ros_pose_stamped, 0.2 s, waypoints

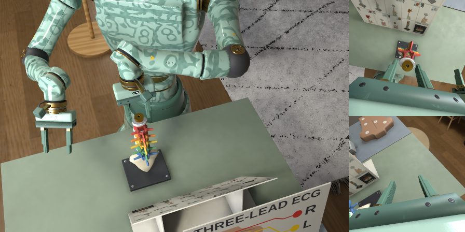R 594 -171 222, 64 10 -76, 15 -99 0, 61. L 488 68 315, 16 10 -98, 48 -88 -2, 46. Base. Camera 1144 300 1218, -59 -11 -80, -19 98 0
right_pose: {position: {x: 0.5944, y: -0.1713, z: 0.2218}, orientation: {x: -0.936, y: -0.070, z: -0.343, w: 0.027}}
right_gripper: {position: 0.0606}
left_pose: {position: {x: 0.4879, y: 0.0678, z: 0.3153}, orientation: {x: -0.965, y: -0.244, z: -0.088, w: 0.030}}
left_gripper: {position: 0.0465}
base: {forward: 0.0000, left: 0.0000, turn_left: 0.000}

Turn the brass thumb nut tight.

right_pose: {position: {x: 0.5941, y: -0.1707, z: 0.2218}, orientation: {x: -0.936, y: -0.070, z: -0.343, w: 0.027}}
left_pose: {position: {x: 0.4878, y: 0.0680, z: 0.3159}, orientation: {x: -0.970, y: -0.244, z: -0.006, w: 0.009}}
left_gripper: {position: 0.0458}
base: {forward: 0.0001, left: 0.0000, turn_left: 0.000}
